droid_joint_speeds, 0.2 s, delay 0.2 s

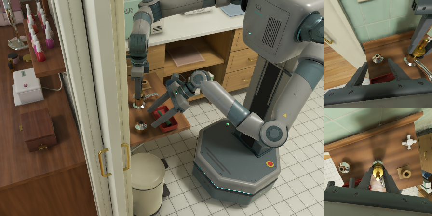R joints 75 29 -75 87 -104 97 91, 671 -162 939, 0 0 -100, -58 -81 0, 39. L joints 51 20 -64 109 -162 81 53, 692 -10 926, 70 -24 -68, -32 -95 1, 76. Torso joints 745. Camera 1185 729 1858, -42 -58 -70, -83 55 5

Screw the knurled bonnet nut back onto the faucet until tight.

[-0.08, -0.02, 0.13, 0.00, -0.08, 0.08, 1.91, 1.00, 0.00, 0.00, 0.00, 0.00, 0.00, 0.00, 0.00, 0.41, 0.000]
